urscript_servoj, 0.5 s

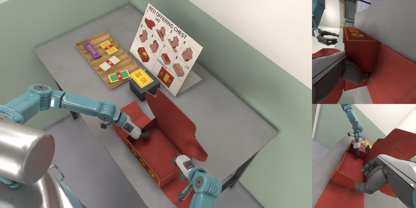R joints 52 37 -40 90 86 -71 -40, 519 -145 129, -2 17 -98, 31 94 16, 37, tips 15 21 124, 21 73 125, 5 73 125. L joints 51 43 -69 95 57 -28 -56, 546 128 21, 63 -1 -77, 1 100 -1, 0, tips 16 -41 123, 18 -53 124, 5 -54 123. Torso joints 294. Base. Camera 207 -404 1173, 35 45 -83, 78 -62 -1
servoj([0.9157, 0.6434, -0.7038, 1.5640, 1.5031, -1.2410, -0.6937]) # right
rq_move(157) # right
set_thumb([0.015, 0.021, 0.124]) # right
set_index([0.021, 0.073, 0.125]) # right
set_middle([0.005, 0.073, 0.125]) # right
servoj([0.8903, 0.7439, -1.2117, 1.6617, 1.0032, -0.4887, -0.9705]) # left
rq_move(255) # left
set_thumb([0.016, -0.041, 0.123]) # left
set_index([0.018, -0.053, 0.124]) # left
set_middle([0.005, -0.054, 0.123]) # left
set_torso([0.294])
set_base([0.000, 0.000, 0.0000])

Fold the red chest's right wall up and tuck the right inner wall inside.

servoj([0.7138, 0.7783, -0.5449, 1.6269, 1.5716, -1.0529, -0.5352]) # right
rq_move(125) # right
set_thumb([0.015, 0.014, 0.124]) # right
set_index([0.021, 0.079, 0.125]) # right
set_middle([0.005, 0.079, 0.125]) # right
servoj([0.8797, 0.7398, -1.2165, 1.6452, 0.9936, -0.4731, -0.9781]) # left
set_thumb([0.020, -0.066, 0.111]) # left
set_index([0.020, -0.037, 0.116]) # left
set_middle([0.004, -0.048, 0.121]) # left
